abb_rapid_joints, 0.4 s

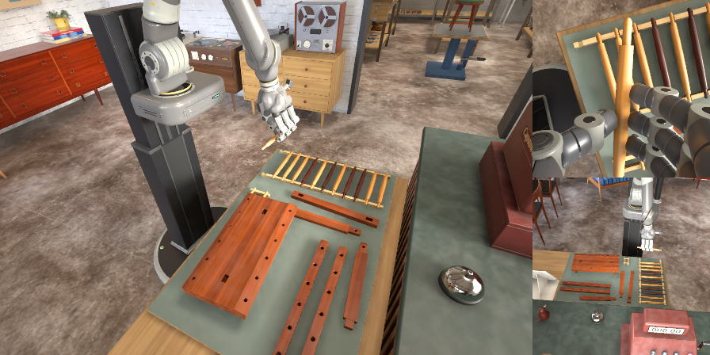R joints -5 16 13 141 14 20 6, 397 152 999, 7 19 -98, 98 -20 3, 9, tips 0 -16 175, 30 16 177, 0 16 177, -30 16 177. Torso joints 866. Base. Camera 856 -586 1500, -45 63 -64, 83 55 -5
MoveAbsJ [-4.9,15.6,13.2,141.3,13.9,19.9,5.9], vmax, fine, tool0;
g_MoveTo 8.9;
Set_thumb [0.0,-16.1,174.8];
Set_index [30.3,15.9,177.5];
Set_middle [0.0,16.1,177.2];
Set_ring [-30.3,15.8,177.3];
Set_torso [866.4];
Set_base [0.0,0.0,0.0];

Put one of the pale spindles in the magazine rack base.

MoveAbsJ [14.1,10.3,13.6,140.5,38.6,33.0,-27.8], vmax, fine, tool0;
g_MoveTo 0.0;
Set_thumb [0.0,9.1,161.3];
Set_index [30.3,1.7,172.2];
Set_middle [0.0,1.0,171.3];
Set_ring [-30.3,0.9,171.5];
